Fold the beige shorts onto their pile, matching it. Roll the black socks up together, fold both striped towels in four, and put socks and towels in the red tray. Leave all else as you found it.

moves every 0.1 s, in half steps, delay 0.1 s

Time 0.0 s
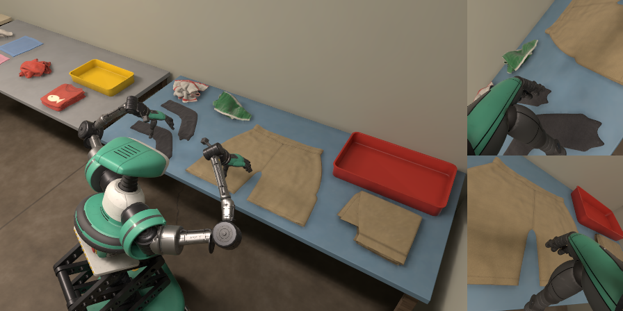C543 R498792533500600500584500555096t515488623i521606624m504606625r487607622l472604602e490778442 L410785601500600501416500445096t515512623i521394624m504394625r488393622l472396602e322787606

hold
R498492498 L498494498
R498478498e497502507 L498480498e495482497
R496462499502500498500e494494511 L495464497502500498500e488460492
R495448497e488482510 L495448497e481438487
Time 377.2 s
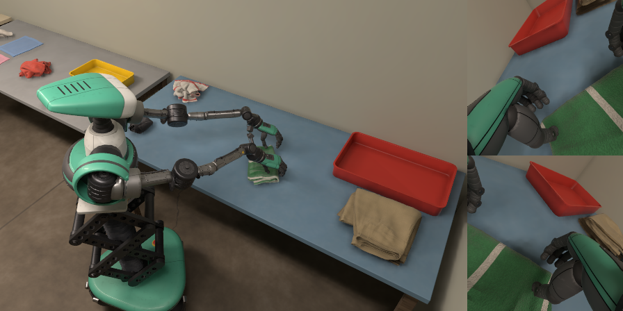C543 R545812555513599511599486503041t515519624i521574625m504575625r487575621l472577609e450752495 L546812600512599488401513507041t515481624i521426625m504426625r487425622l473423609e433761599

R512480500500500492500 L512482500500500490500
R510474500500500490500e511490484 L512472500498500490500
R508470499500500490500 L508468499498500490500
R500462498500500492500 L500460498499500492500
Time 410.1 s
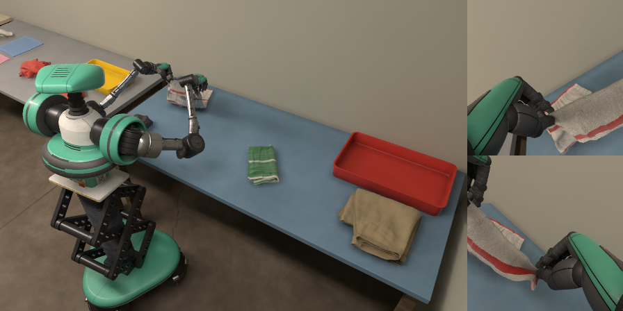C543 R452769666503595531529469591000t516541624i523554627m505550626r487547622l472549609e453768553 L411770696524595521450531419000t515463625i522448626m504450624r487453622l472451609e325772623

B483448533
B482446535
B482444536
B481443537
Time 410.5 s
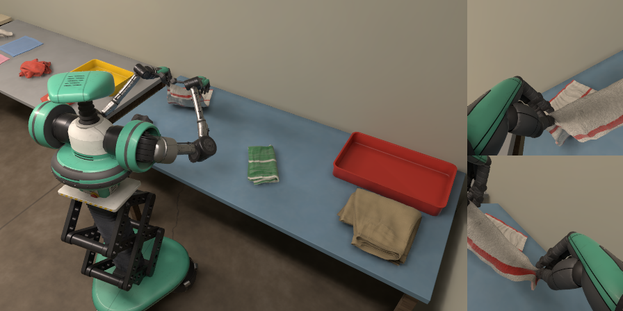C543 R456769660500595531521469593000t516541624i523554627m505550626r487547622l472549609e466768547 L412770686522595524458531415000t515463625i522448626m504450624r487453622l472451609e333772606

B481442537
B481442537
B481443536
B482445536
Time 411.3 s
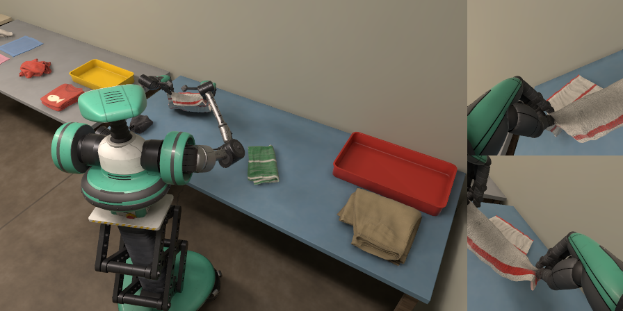C543 R464769648494595531502469595000t516541624i523554627m505550626r487547622l472549609e496768540 L416771665517595527476531408000t515463625i522448626m504450624r487453622l472451609e353772571

B488464523
B490469520
B491474516
B493480513
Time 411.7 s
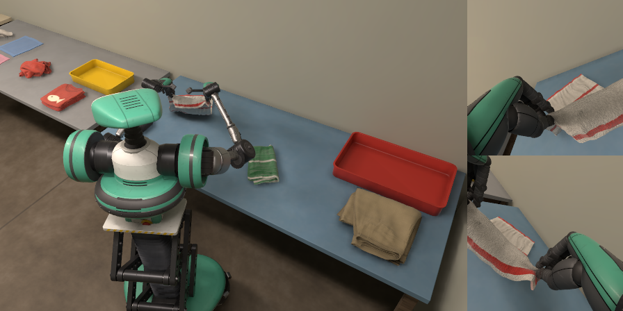C543 R467769645492595530495469595000t516541624i523554627m505550626r487547622l472549609e507768539 L418770659515595528482531407000t515463625i522448626m504450624r487453622l472451609e362772561

B495487508
B498494504
hold
hold
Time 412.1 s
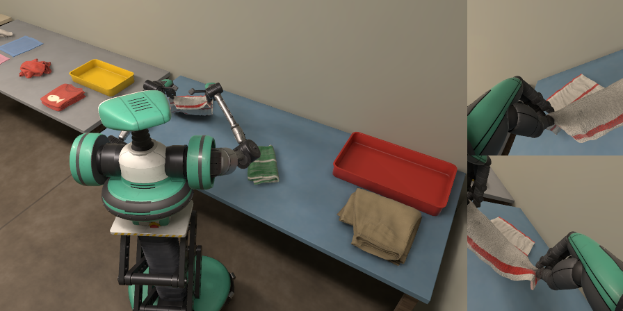C543 R468769643491595530493469595000t516541624i523554627m505550626r487547622l472549609e511768539 L419770656514595529484531406000t515463625i522448626m504450624r487453622l472451609e366772557

hold
hold
hold
hold
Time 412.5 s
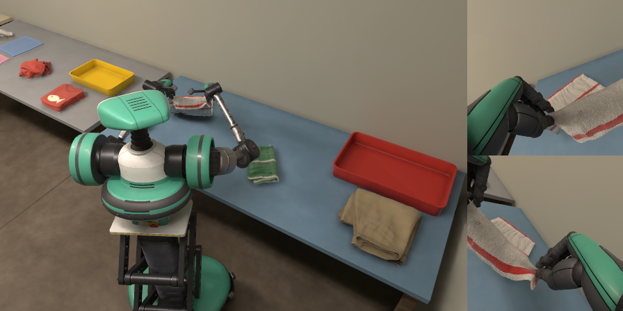C543 R468769644491595530493469595000t516541624i523554627m505550626r487547622l472549609e511768539 L419771656514595529484531406000t515463625i522448626m504450624r487453622l472451609e366772557

hold
R493514485498500500500 L495514485498500500500e480510494
R490530469 L490528467496498501500e461516487
R488540459496500499500 L488538458e452522483
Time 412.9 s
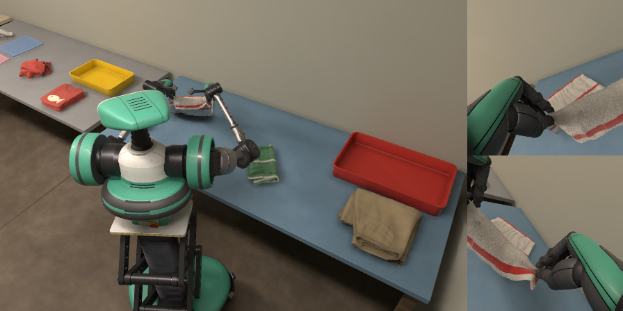C543 R468770643491595530493470595000t516541624i523554627m505550626r487547622l472549609e511769538 L419771655514595529484531406000t515463625i522448626m504450624r487453622l472451609e365773557

R488538459496500499500 L488534458496498501500e461522479
R486540460 L488538458
R489542461496500501500 L490538459494498499500
R491542461494500501500 L490538459
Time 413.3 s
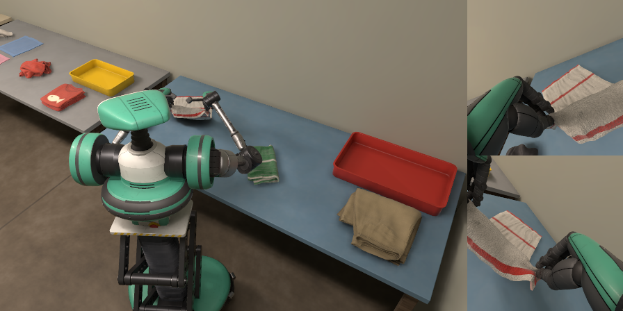C543 R465778635491596528493472596000t516541624i523554627m505550626r487547622l472549609e513774533 L416779647513596527485528405000t515463625i522448626m504450624r487453622l472451609e357777552

R491540461 L490536459494498501500
R491538461496500499500 L490538459
R491538461496500499500 L493538461494500501500
R491538461494500499500 L493538461494500501500
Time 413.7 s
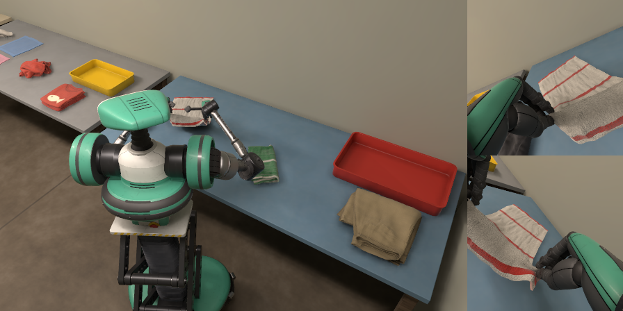C543 R463786627491596525493475596000t516541624i523554627m505550626r487547622l472549609e515778527 L414787639512596524487525404000t515463625i522448626m504450624r487453622l472451609e353783546

R493540461494500499500 L491538461494498501500
R493540461494500499500 L492538459494498501500
R493540463494500499500 L493538461494498499500
R493538463494500499500 L495538460494500499500
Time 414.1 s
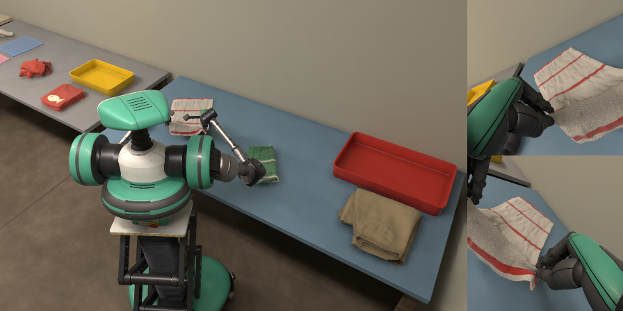C543 R462795620492597521494478597000t516541624i523554627m505550626r487547622l472549609e516781521 L412794631511597520487522403000t515463625i522448626m504450624r487453622l472451609e350788540

R495540462494502499500 L495540460492500501500
R496540460494502499500 L495540460492500501500
R497540462494500499500 L495540460494498501500
R497538462494500501500 L496540460494498501500
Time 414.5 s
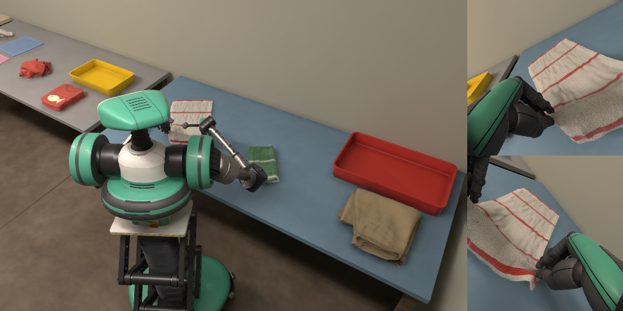C543 R461803612493598517495482598000t516541624i523554627m505550626r487547622l472549609e518783515 L411803623511598516487517402000t515463625i522448626m504450624r487453622l472451609e347791534

R497536464494500499500 L497538462494500501500
R499524476 L497524476
R500510490 L498510490
hold
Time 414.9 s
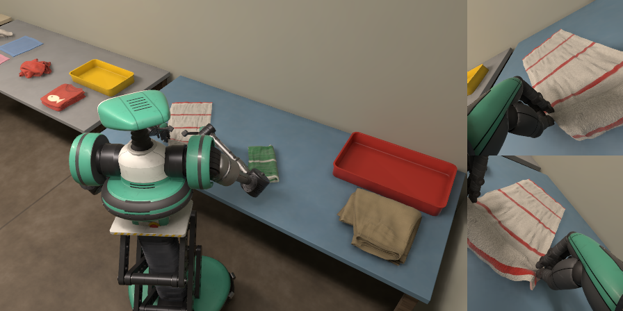C543 R460810605493599514494486599000t516541624i523554627m505550626r487547622l472549609e519784510 L410810616510599513488514402000t515463625i522448626m504450624r487453622l472451609e345794528

hold
L500498500
hold
Rm501486492 Lt506457475i496528485m501510494r500499500
R499500496t503529485i497481492m500495496r499507501l499506501 L499498496t504469485i497517492m501502498r499493501l498494501
R499498494t500502497i498503499m500512500r499517501l498515501 L501498494t501496497i499494500m500487501r499483501l498483501
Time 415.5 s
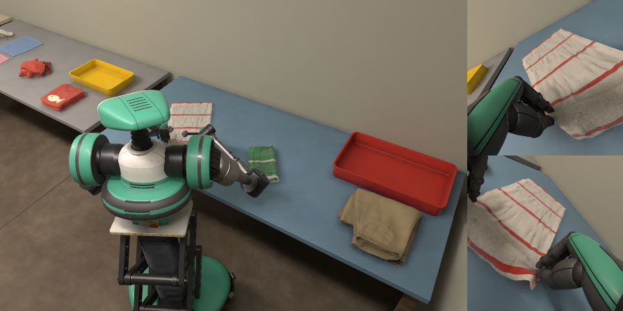C543 R460810605493599513494486599000t516541624i523554627m504550626r487547622l472549609e519784510 L410810616510599513488514402000t515463625i522448626m503450624r487453622l472451609e345794528

R499498492t500481500i500517500m501521500r499525500l500524500 L500500492t500517500i498480500m500479501r500476500l500476500
R500498492t500475501i502519498r500519499l501520499 L500500492t500521500i497479499m501484500r500483500l501482500
R500498492t500477501i501518497m501519499r501511499 L499498492t501521501i497482498m502486500r501491499
R500498492t500491500i500511497m501513499l501505499 L499498492t500508500i499493499m501494500r501494499l501495499
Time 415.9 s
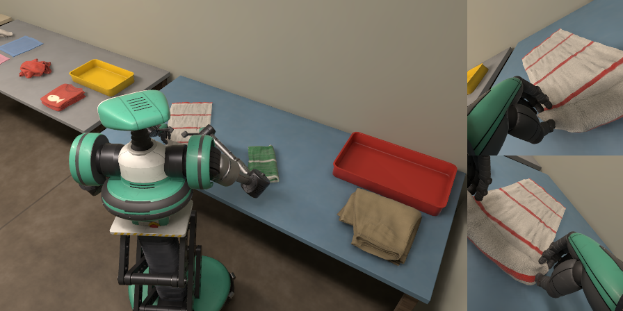C543 R460810604493599513494486599026t515528624i521569626m504568625r486571622l471572610e519784509 L410810614510599513488514402027t515474624i522432626m503432625r487431622l471428610e344794527

R499496494m500506500r501502500 L499498494t500501500i499499500r501496499
R499496494t500501500i500498501m500498501 L499498494
R499496494i500495502 L499496494
R501494494m500497500 L501492494
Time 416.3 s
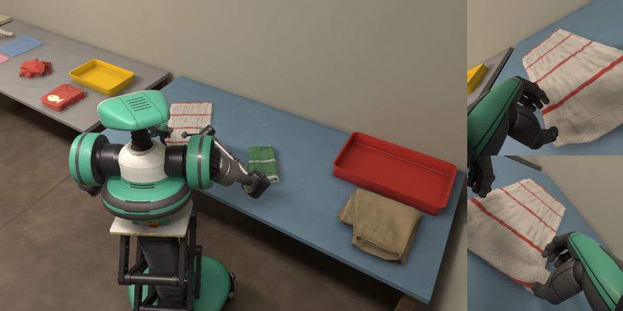C543 R460809602493599513494486599045t515519624i521579624m504578625r487575622l472577609e520784509 L410810613510599513488514402041t515481624i521425625m504426625r488425621l472424609e344794527

R501482494 L501480494
R501468494 L501466494
R499454494e509488515 L499454494e497490517
R497448496 L499450496
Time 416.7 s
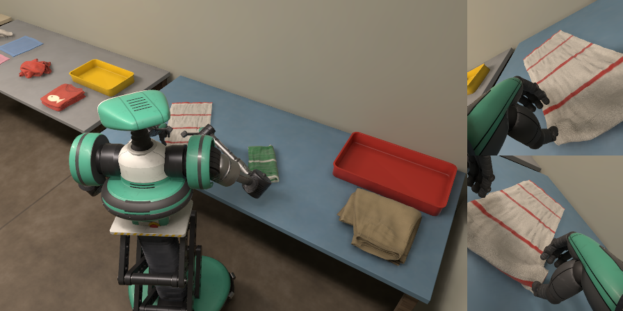C543 R460806601493599514494486599041t515519624i521574626m504575625r488575622l472577609e521784509 L410806612510599513488514402041t515481624i521426625m504426625r488425621l472424609e344794527

R499458506498502502500 L498458502
R497470519 L500472512498498500500
R498482541498504500500 L499482527
R495486560498504500500 L498486541498498500500
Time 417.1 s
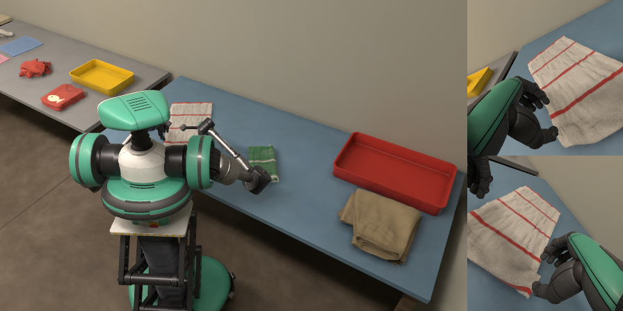C543 R460798602492599513495486599041t515519624i521574626m504575625r488575622l472577609e521782513 L410798612510599513488514402041t515481624i521426625m504426625r488425621l472424609e345792531

R494490578496504501500 L496488554498498500500
R494490589 L497490560496498501500
R497492590498504500500 L497492562
R498496586498504502500 L498496564498498500500
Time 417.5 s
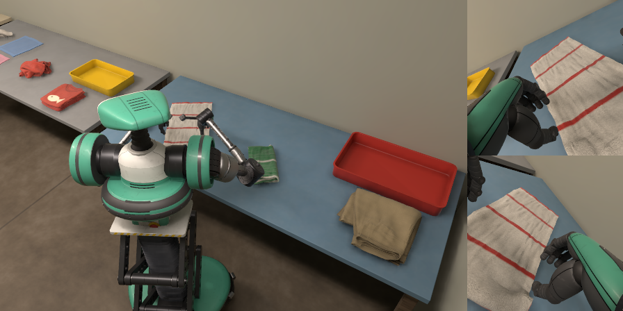C543 R459795616492599511498489599041t515519624i521574626m504575625r488575622l472577609e513781524 L410795622510599511489512401041t515481624i521426625m504426625r488425621l472424609e348789538

R498502578498502500500 L498502564498498500500
R499506571496500501500 L499508561496498501500
R503516569496500499500 L502516563494500501500
R505524568496502501500 L502522567494500501500
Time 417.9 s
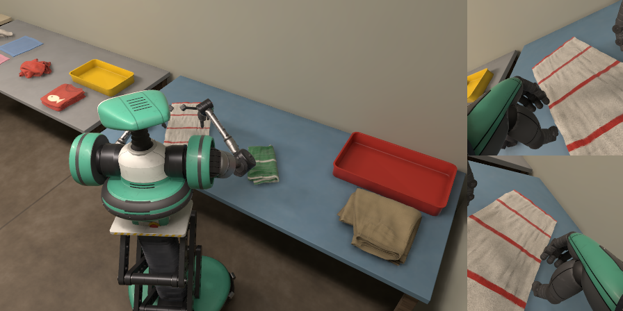C543 R458796632491599508499492600041t515519624i521574626m504575625r488575622l472577609e505777535 L409796634509599508490509401041t515481624i521426625m504426625r488425621l472424609e353784545

R504532566494500499500 L505530570494500501500e516458542
R504532562494500499500 L504532566496500501500e512454541
R504522540 L498522545
R503510516
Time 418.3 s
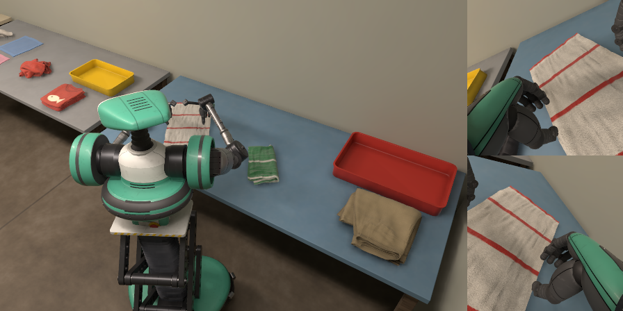C543 R459801645492600503499497600040t515519624i521574626m504575625r488575622l472577609e497772543 L410801648509600503490504401040t515481624i521426625m504426625r488425621l472424609e357776553

R502502500 L500500500
hold
L500498500500500500500
L500500500
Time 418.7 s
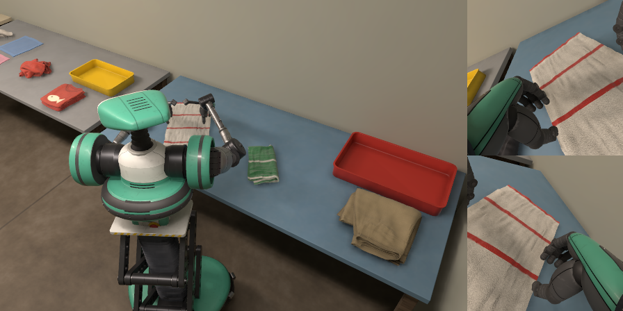C543 R459802647492600503499497600040t515519624i521574626m504575625r488575622l472577609e496772544 L410802650509600503490504401040t515481624i521426625m504426625r488425621l472424609e358775554

hold
R500502500 L500502500
R501518504 L501518504498500500500
R500536508498500498500 L502536510
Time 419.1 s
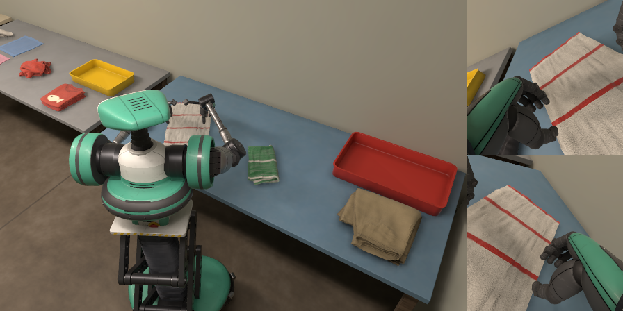C543 R459802648492600503499497600040t515519624i521574626m504575625r488575622l472577609e496772544 L410802650509600503490504401040t515481624i521426625m504426625r488425621l472424609e358775554

R498546511 L502544512498500502500
R498542511498500498500 L502542510498500502500
R499538506498500498500 L501538504498500502500
R500532502 L500534502
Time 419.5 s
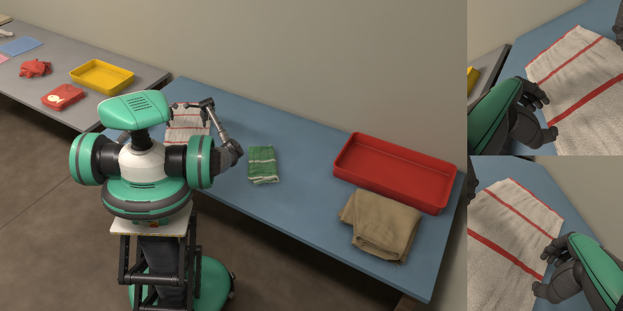C543 R459810650492600502499498600040t515519624i521574626m504575625r488575622l472577609e493772545 L411810652508600501490502401040t515481624i521426625m504426625r488425621l472424609e361775555

R498530500 L500530500
R500528498 L500528500
R500524498 L500524498
R500520500 L500522498
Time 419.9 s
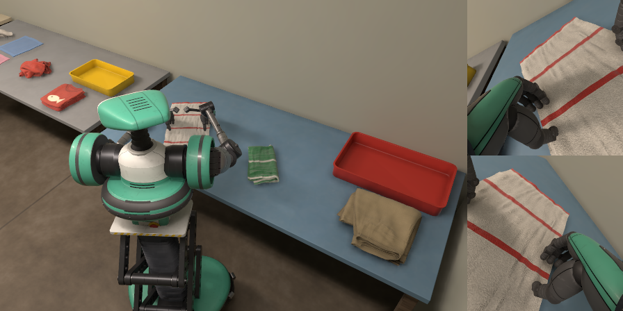C543 R459817650493600501499499600040t515519624i521574626m504575625r488575622l472577609e491773545 L411817652507600501490502401040t515481624i521426625m504426625r488425621l472424609e362776554

R500512500
hold
L500506500498500500500
hold
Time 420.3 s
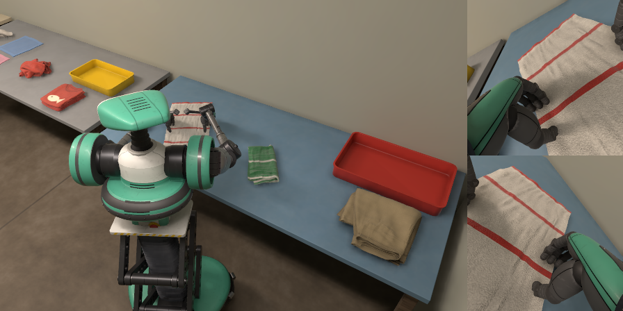C543 R459819650493600502499498600040t515519624i521574626m504575625r488575622l472577609e491774545 L411819652507600501490502401040t515481624i521426625m504426625r488425621l472424609e362776553

Rm499500501 Lt501500501m501500501
hold
Rt500504501i500494500m500496501r500495500l500494500 Lt500495500i500504500m500504500r500505500l500506500
Rt500504500m500495500 Lm500505500
Rt500505500i500494500m500495500r500495500l500495500 Lt500495500i500504500r500505500l501506500
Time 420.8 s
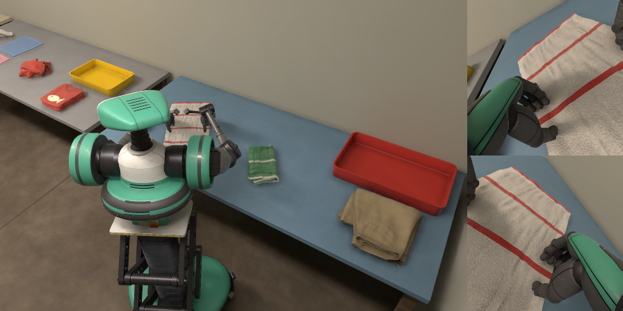C543 R459819650493600502499498600036t515521625i521571626m504573625r488572622l472573609e491774545 L411819652507600501490501401036t515479624i521428625m504428625r488428621l472427609e362776554

Rt500505500i500494500m500495500r500495500l500495500 Lt500495500i500504500m500504500r500504500l501505500
Ri500494500m500495500r500495500l500495500 Li500504500m500504500r500504500l500505500
Rt500505500i500493500m500495500r500495500l500495500 Lt500495500i500505500m500504500r500504500l500505500
Rt500506499i500493499m500495500r500495500l501495500 Lt500495500i500505500m500504500r500504500l500505500
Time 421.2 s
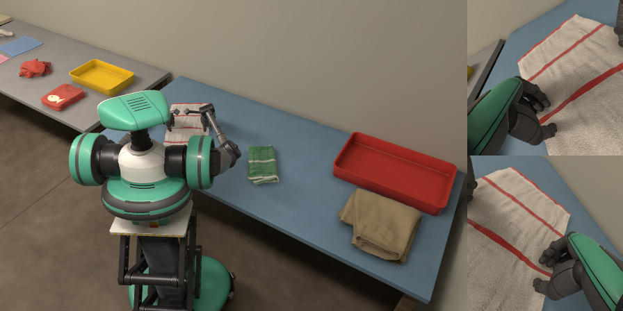C543 R459819650493600502499498600025t515525625i521564626m504566625r488566622l472567609e491774545 L411819652507600501490501401027t515475625i521433625m504433625r488433621l472434609e362776554

Ri500493499m500495500r500495500l501495500 Lt500494500i500505500m500504501r500504500l500505500
Rt500505500i500494500m500496500r500495500l500495500 Lt501494500i500505500m500504501r500504500l500505500
Ri500495500m500496500r500495500l500495500 Lt501494499i500505500m500504500r500504500l500505500
Rt500504501i500494500m500496501r500495500l500495500 Lt500493500i500505500m500505500r500504500l500505500
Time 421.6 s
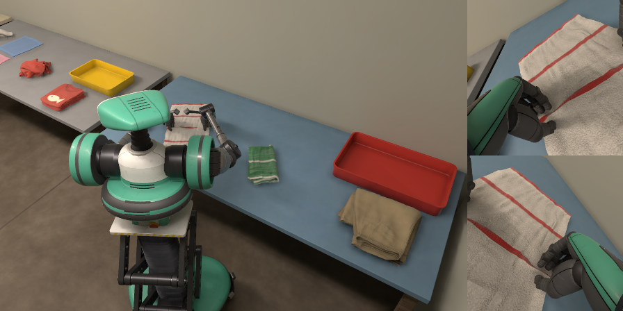C543 R459819650493600502499498600013t515531624i521557626m504560625r488560622l472561609e491774545 L411819652507600501490501401018t515470625i521439626m504437625r488438621l472440609e362776554

Rt500505500i500494500m500496501r500495500l500495500 Lt500494500i500506500m500505500r500504500l500505500
Rt500506499i500494499m500496500r500495500l500495500 Lt500494500i500506500m500505500r500505500l500505500
Rt500507499i500493498m500495500r500494500l500495500 Lt500493499i500506500m500505500r500505500l500505500
Rt500508499m500495500r500494500l500495500 Lt500492499i500507499m500505500r500505500l500505500
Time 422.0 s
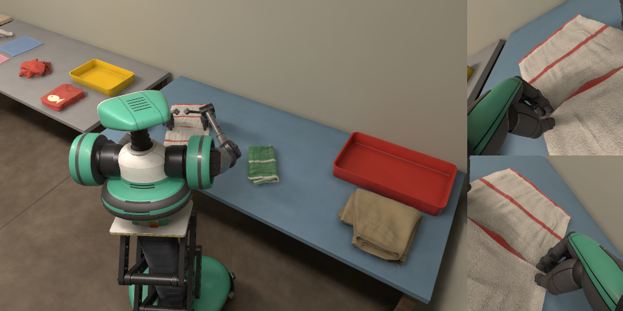C543 R459819650493600502499498600006t515533625i521552626m504556626r487553622l472554609e491774545 L411819652507600501490501401007t515465625i521445626m504442625r488444622l472446609e362776554

Rt500503499m500497499r500495500l500495500 Lt500492499i500507499m500505500r500505500
Rt501520493i498489496m500494497 Lt501489497i500506498m500503499r500506500
Rt504536484i497480491m501490495 Lt503471489i499516494m500509496r500505500
Rt506546474i497474487m501488494 Lt506457477i498523489m501514493
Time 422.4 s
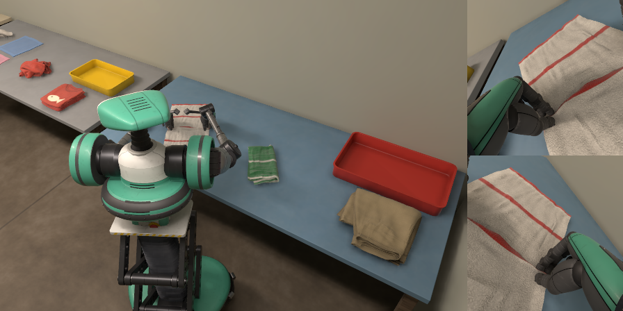C543 R459819650493600501499499600002t515534625i521550626m504553625r487548622l472549609e491774545 L411819652507600501490502401003t515464626i521449626m504444626r488450622l472450609e362776554

Lt506452472i496525487m501515493
Rt506545473i497475486 Lr500501500
Rm500489494 Li496526486
Rt506545474
hold
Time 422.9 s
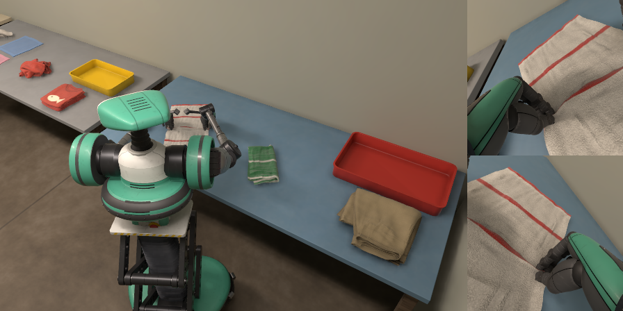C543 R459819650493600501499499600000t516537625i521551626m504552625r487547622l472549609e491774545 L411819652507600501490502401000t516461625i522449626m503446625r488453622l472451609e362776554

hold
Rm502490495
hold
hold
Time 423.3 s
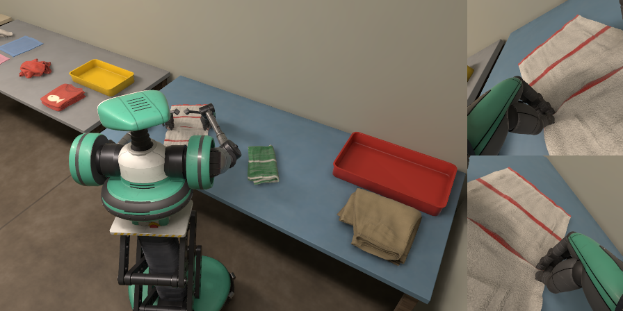C543 R459819650493600501499499600000t516537625i521551626m504551624r487547622l472549609e491774545 L411819652507600501490502401000t516461625i522449626m503446625r488453622l472451609e362776554

hold
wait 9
R500492498 L498494498500498500500
R500478498502500500500 L497480496
R500468498 L497470496502500500500m502514493
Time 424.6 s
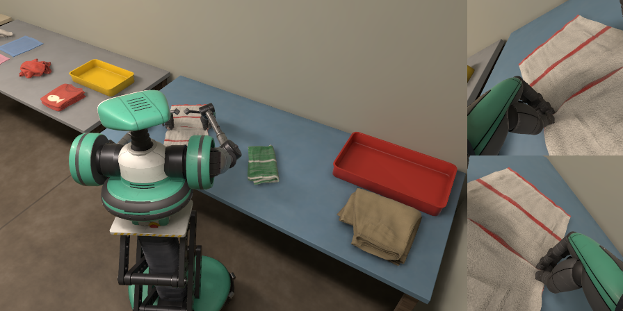C543 R459818649493600501499499600000t516537624i521551626m505552625r487547622l472549609e491774545 L411818652507600501490502400000t516461625i522449626m503446626r488453622l472451609e362776554

R499464496504500499500e516494499 L499464496504500499500
R499464494 L501464496t506454472
R501464496502500500500 L499464496502500500500
R502466498502500502500 L500464498502500500500
